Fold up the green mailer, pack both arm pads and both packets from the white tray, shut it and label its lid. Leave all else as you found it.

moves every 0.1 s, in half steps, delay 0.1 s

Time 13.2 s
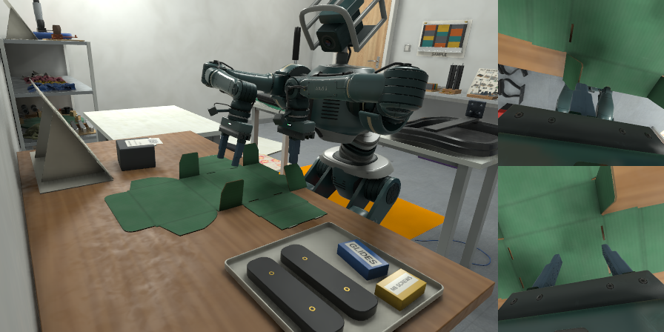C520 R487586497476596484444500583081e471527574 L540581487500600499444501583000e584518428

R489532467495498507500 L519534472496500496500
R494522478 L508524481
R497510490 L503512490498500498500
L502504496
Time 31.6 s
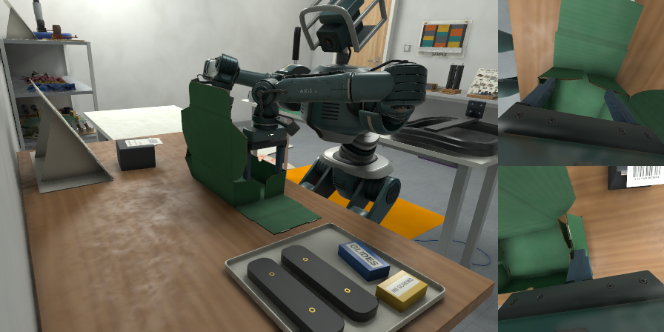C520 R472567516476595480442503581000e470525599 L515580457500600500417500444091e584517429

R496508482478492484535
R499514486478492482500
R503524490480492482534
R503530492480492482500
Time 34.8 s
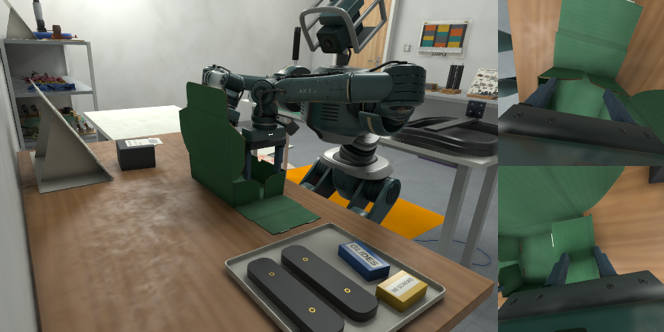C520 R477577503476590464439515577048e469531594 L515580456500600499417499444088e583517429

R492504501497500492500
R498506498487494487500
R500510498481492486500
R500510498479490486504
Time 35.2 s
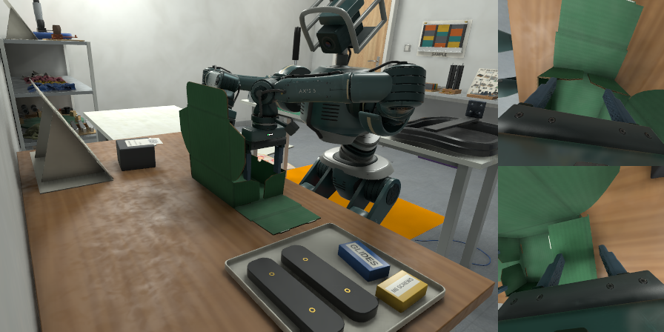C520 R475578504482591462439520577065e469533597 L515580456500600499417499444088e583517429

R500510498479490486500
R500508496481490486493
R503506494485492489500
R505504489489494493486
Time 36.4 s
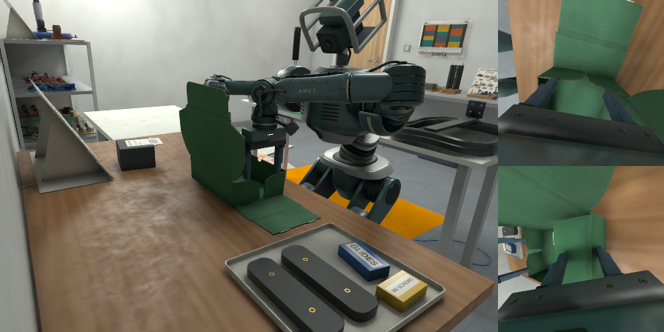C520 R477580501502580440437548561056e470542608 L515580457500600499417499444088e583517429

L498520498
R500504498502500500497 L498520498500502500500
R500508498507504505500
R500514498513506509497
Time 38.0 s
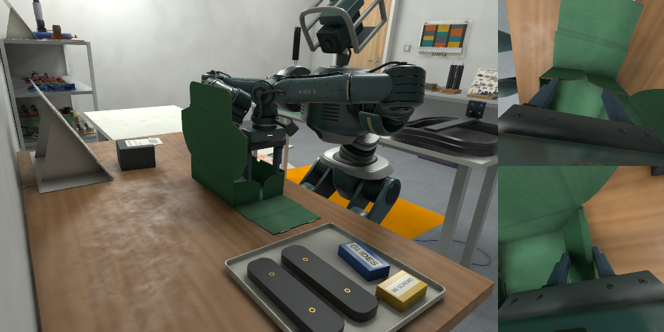C520 R476588501462587468443505582041e469536587 L514580456500600500417500444081e583518429

R492518501497502510493
R492514503497502510476
R492508503497502506500
R491502507496502504466
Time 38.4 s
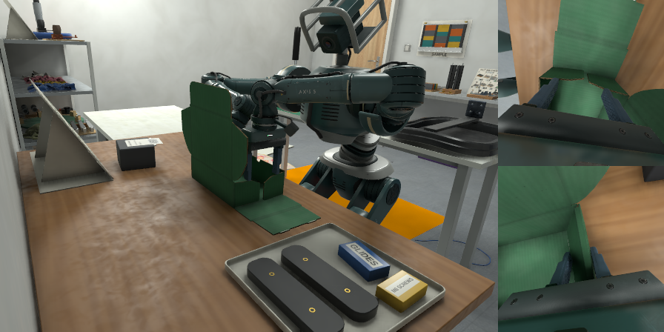C520 R475591502453582467444501583034e469538587 L514580456500600500417500444081e583518429

R490500505
R491500507498500504500
R491500507
hold
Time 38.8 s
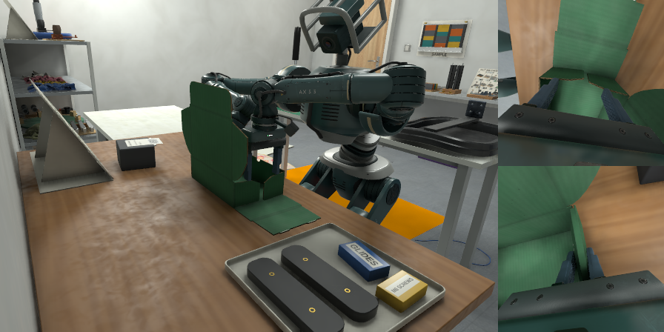C520 R474590503452580465444503583021e468538589 L514580456500600500417500444081e583518429

L500520498
hold
hold
R496504500504500502493
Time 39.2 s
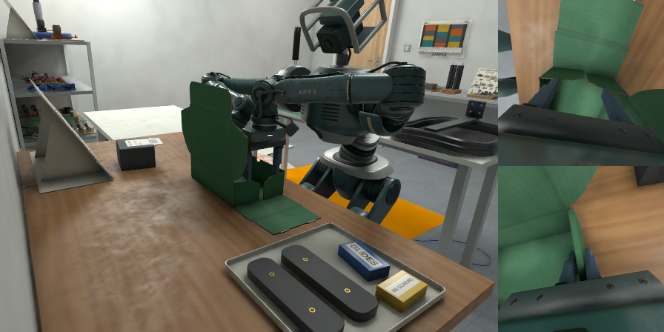C520 R474590504451580464444503583015e468538590 L514580456500600500417500444081e583518429

R496512500
R496522500
R496530500
R496540500e500510496
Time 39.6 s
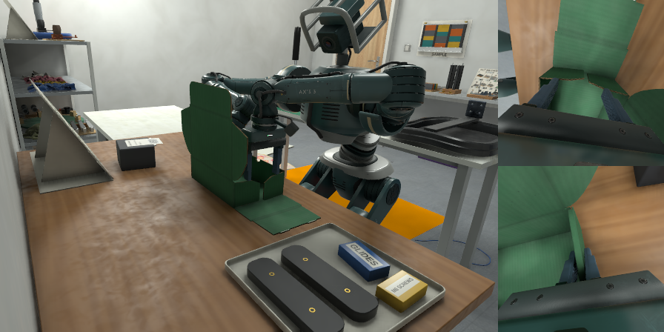C520 R474590504450579464444502583014e468538590 L514580456500600500417500444081e583518429

R496550500
R496558500
R496556500
hold
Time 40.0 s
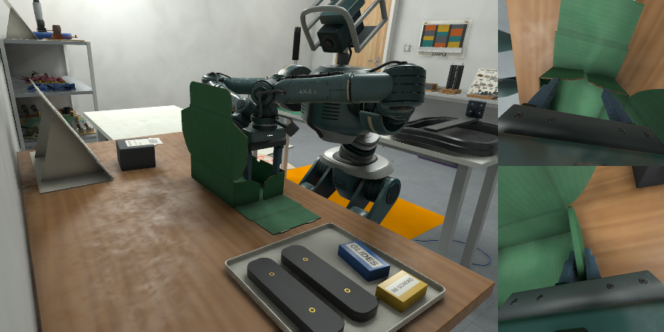C520 R474591504448577464444502583015e468538589 L514580457500600500417500444082e583518429

hold
R496538500505498493505
R496528500505498493510
R496518500
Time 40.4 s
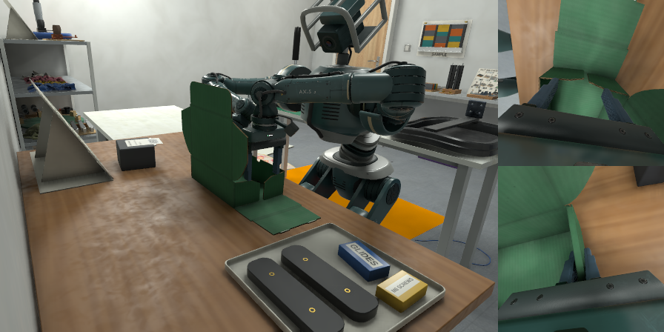C520 R474592504449578464444502583014e468538589 L514580457500600500417500444082e583518429

R494502499502500500500
R494496499
R494494497
R496492498
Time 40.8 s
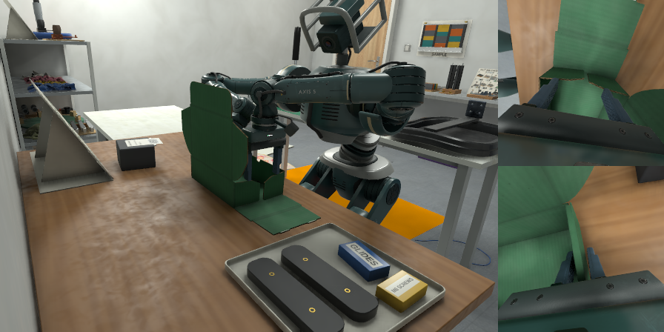C520 R474592504451580466444501583024e468538589 L514580457500600500417500444081e583518429

R498492498500500500476
R500496498500500500500
R500498498
hold
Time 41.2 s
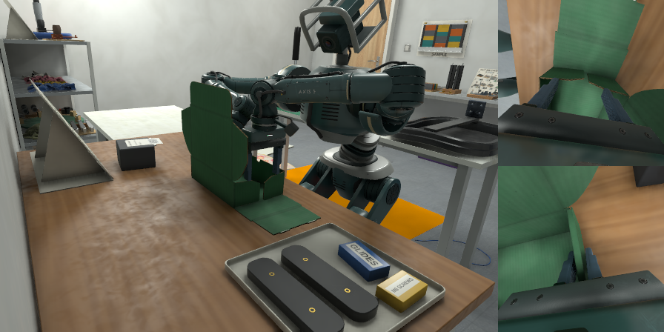C520 R474590504451580465444502583015e468537589 L514580457500600500417500444081e583517429

R498500498
hold
R500498496
hold
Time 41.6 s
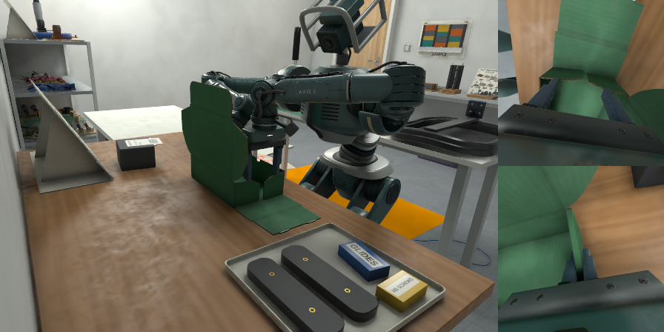C520 R473590504450580467445500583009e468537589 L514580456500600500417500444081e583517429

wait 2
R500508498496498498507
R500516498
R500522498
R502532498500500498500
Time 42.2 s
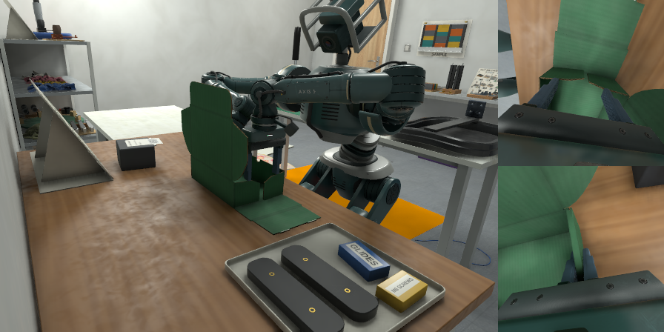C520 R473590504450580466444501583010e468537589 L514580457500600500417500444081e583517429

R502540498
R502540498
R502538500
hold
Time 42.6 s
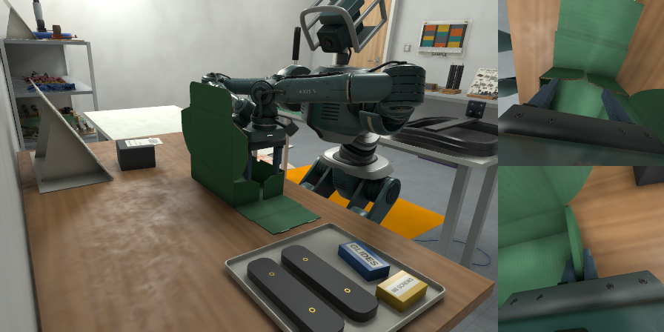C520 R473592504449579466445500583010e468538589 L514580457500600500417500444081e583518429

hold
R502534498
hold
hold
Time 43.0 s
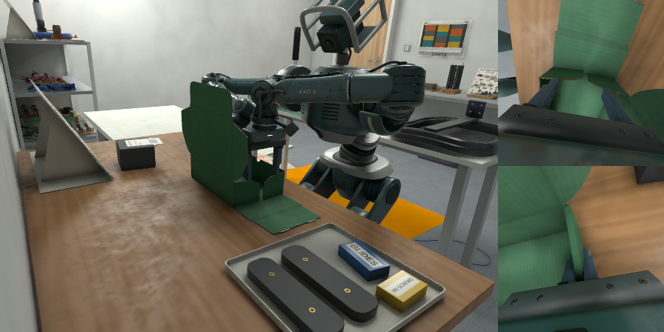C520 R473593504450580466445501583010e468538589 L514580457500600500417500444081e583518429

hold
R502528498 L503494492500502500497
R502524498 L508472481500506500479
L519462470500522500500
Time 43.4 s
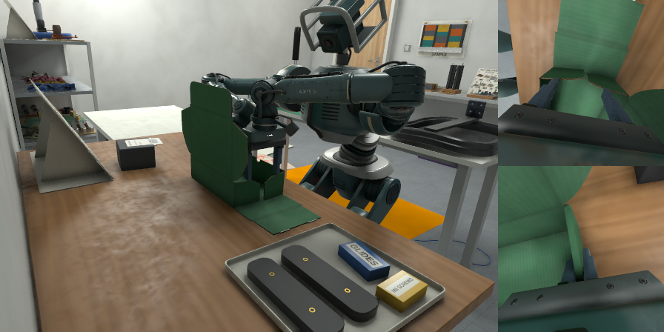C520 R473593504450580466445501583010e468538589 L515580456501600500417500445082e583517429

L530470461502544500460
L536486456502558500460
L538498456500564500460e549508485
L536508454500568500460e547510488
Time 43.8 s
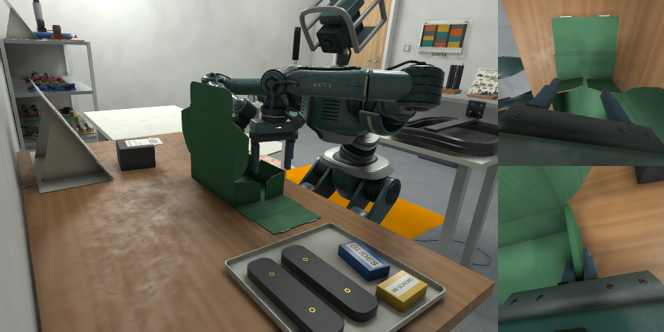C520 R473593504450580466445501583010e468538589 L521573449500600500404500470073e592518426

L532512453500568500460
L528518451500568500463
L523522450500566500466
L521526448500566500500
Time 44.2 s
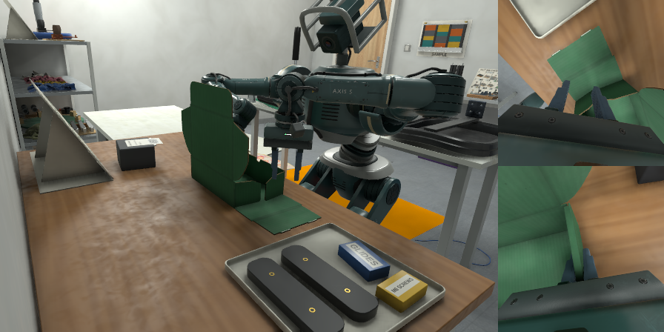C520 R473593504450580466445501583010e468538589 L529575439500600500402500521037e601521423

L519528450500568500480e528514495
L519528448500568500500
L519526448500566500490
L519526450500566502500
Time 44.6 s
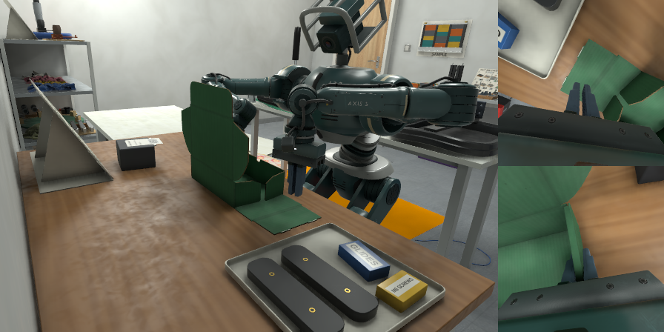C520 R473593504450580466445501583010e468539589 L534581428500600500425500566007e608525422

L518524454500560502500
L509518471500538500500
L501508488498516500500
hold
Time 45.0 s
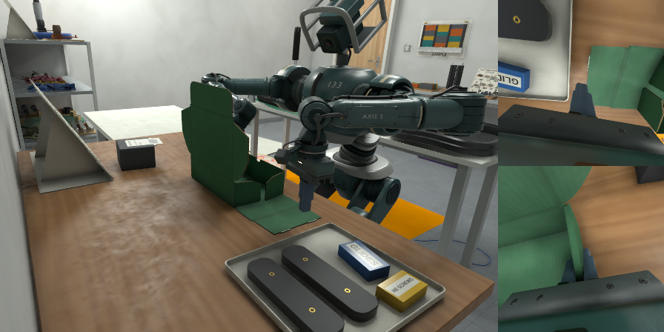C520 R473593504450580466445501583010e468539589 L538585419500600500457500590000e612529422

hold
L500502500
hold
L500520498
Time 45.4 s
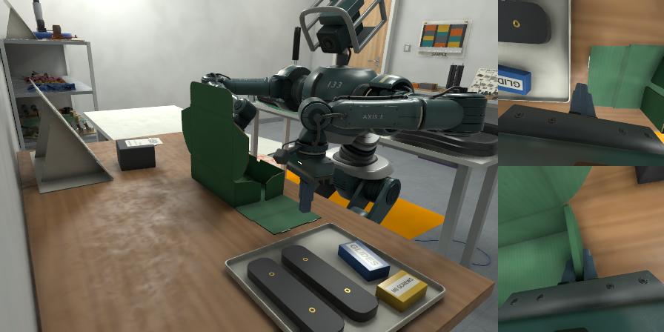C520 R473593504450580466445501583010e468539589 L538585419500600499459500591000e612529422

L502552496502502498500
L504566496e498514498
L502554498
L495532507
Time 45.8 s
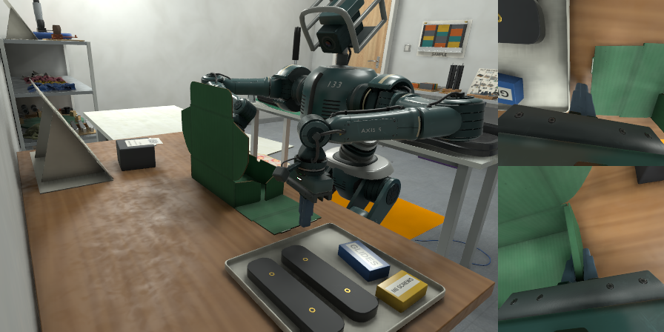C520 R473593504450580466445501583010e468538589 L538595418501600500460500592000e612531421

L486514517
L484496520497500506500
L491484511488500519500
L493472507481500532500
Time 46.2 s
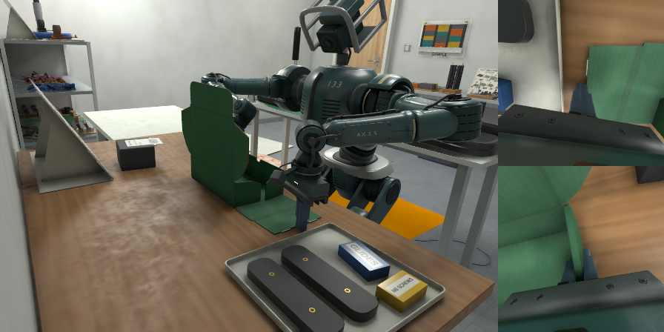C520 R473593504450580466444501583010e468538589 L537597420498600497459502591000e611532421

L493468509480498538500
L493468511485488532500
L493466513498474518500
L491462515509466511500
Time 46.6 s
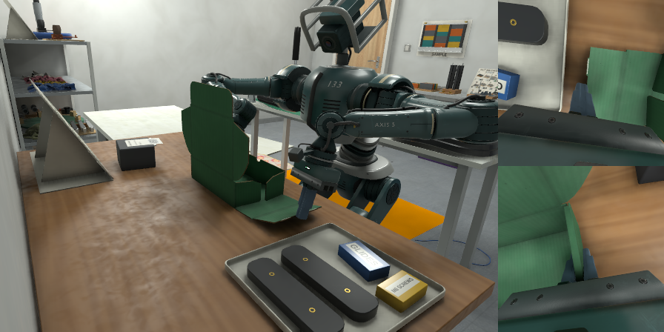C520 R473593504451580466444501583010e468538589 L536590422476595482452504588000e622532422

L492458517513466509500
L486450523511474505500e488476501
L481444530
R500522500 L473446537500502500500
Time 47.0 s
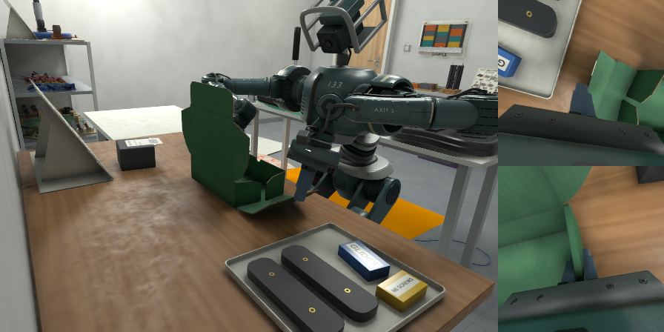C520 R473593504451580466444501583010e468539589 L534580426475595483434496575000e622529422

L468452543498508498500
L465460552498510498500
L461470556498512498500
L461478556498512498500
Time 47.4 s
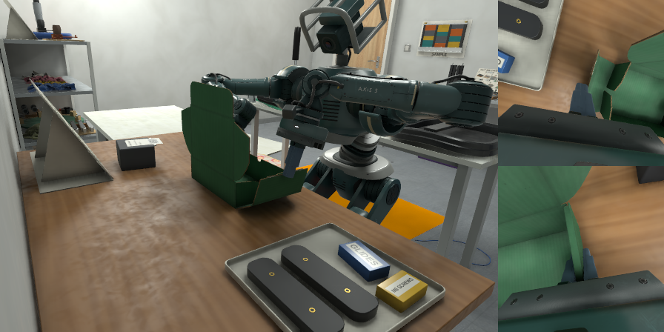C520 R473593504451580466444501583010e468539589 L528570435475595483439498579000e613524422

L461484554498510498500
L472492543500506498500
L484498524
L493500507502502500500
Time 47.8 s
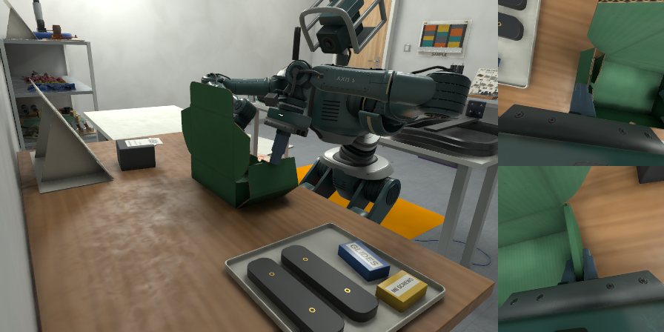C520 R473593504451580466444501583010e468539589 L521567446475595483444500583000e602520424

hold
L498502500
hold
hold
L492504501509504505513
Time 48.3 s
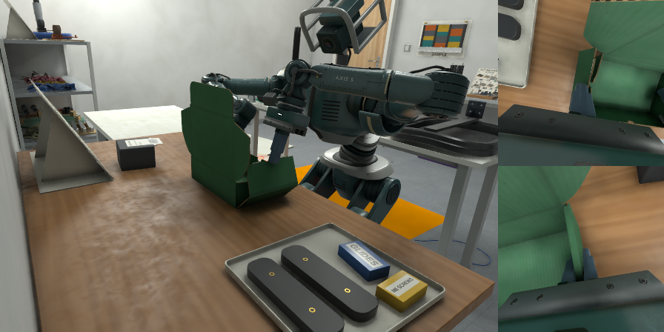C520 R473593504451580466444501583010e468539589 L520567446475595483444500583000e601520424

L484506504517506512526
L480506502519508514500e524514494
L480506502521508514536
L486514503523508514500
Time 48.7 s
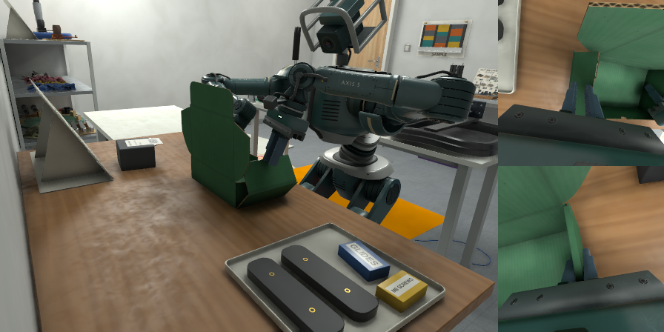C520 R473593504451580466444501583010e468539589 L517567447467594496449486585020e605522423

L492524505525508512535
L495530507525508512500
L495530509525508512521
L493524511523508512500
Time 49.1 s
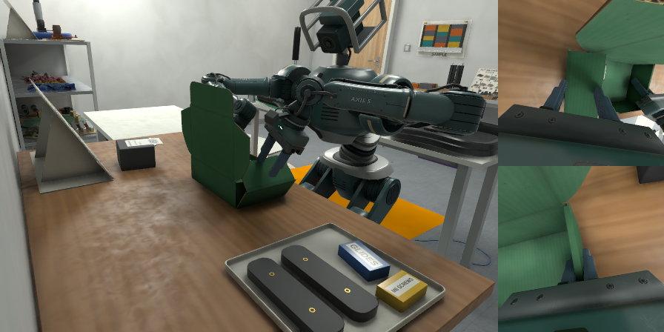C520 R473593504451580466444501583010e468538589 L516572448458589516457465583056e610528422

L489520515523506512508
L489520515521506510500
L490518517519506508494
L486516519
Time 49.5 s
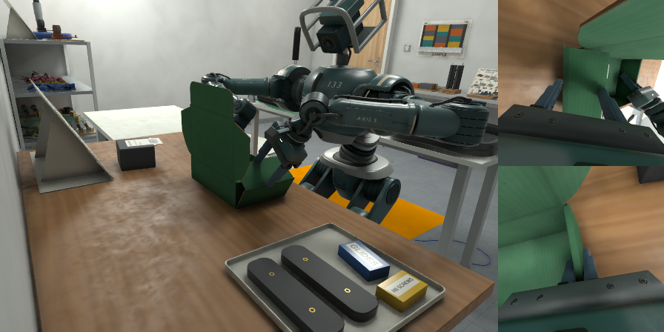C520 R473593504451580466444501583010e468538589 L514576451452582532464448578068e614534421

L484514522500500498489
L482514524491498495500
L486514521489498493497e470484501
L491514513485496493500
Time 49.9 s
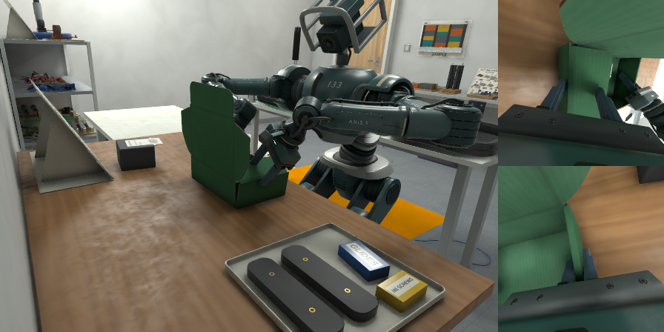C520 R473593504451580466444501583010e468538589 L511579456452582531464449578055e610535421

L494516503481494492497
L498518498477494492500
L498518498475494492500
L498520496475492494500
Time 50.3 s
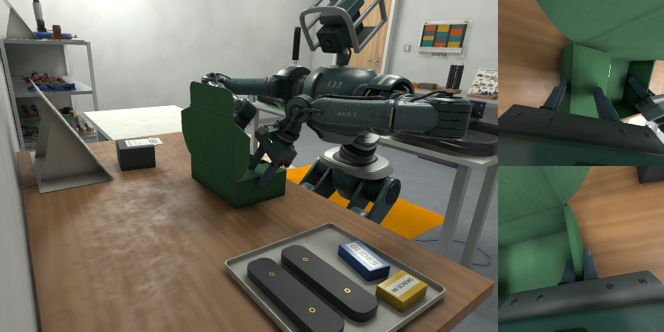C520 R473593504451580466444501583010e468538589 L510581457456588517458463583052e605531421

L496520498474492496500
L494520499472492497500
L494518499474490496497
L496520496476492498500
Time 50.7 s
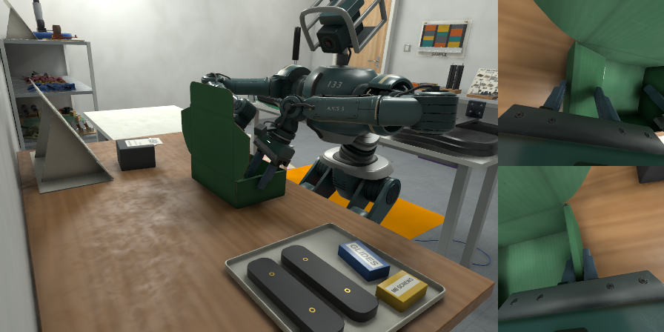C520 R473593504451580466444501583010e468538589 L509585457457590496452481586050e598529422

L497520494478492502496
L497520494480492504500
L497520494482494504495
L499518492486496503500e484496505
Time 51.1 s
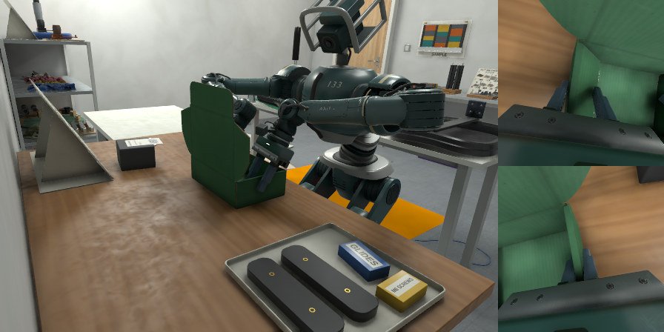C520 R473593504451580466444501583010e468538589 L509588456456587478447494584043e592528424

L499516494490496503490
L499514492490496505494
L499514494491500507490
L501508490494500505482
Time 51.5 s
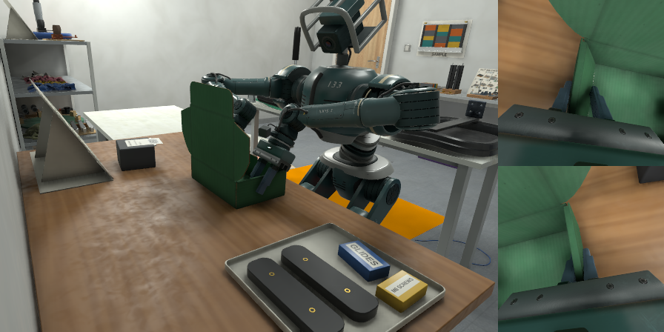C520 R473593504451580466444501583010e468539589 L509590455453583469445499583035e590527424

R500522500500500500510 L505500487496500502467
R500522500500500500504 L503496488498500502500
L505496485496500502500
hold
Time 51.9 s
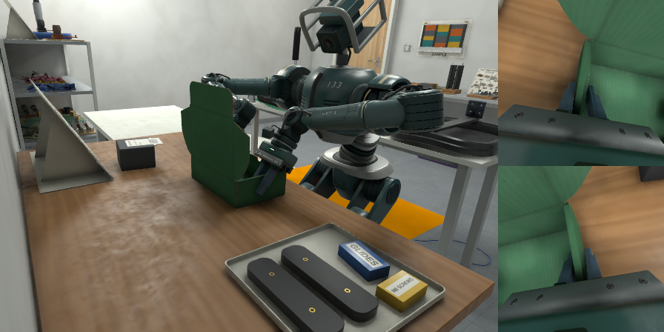C520 R474593504452581466444502583014e468539589 L510590453451581469444498583021e592528424

L503500492
L501500494
L500500496
hold
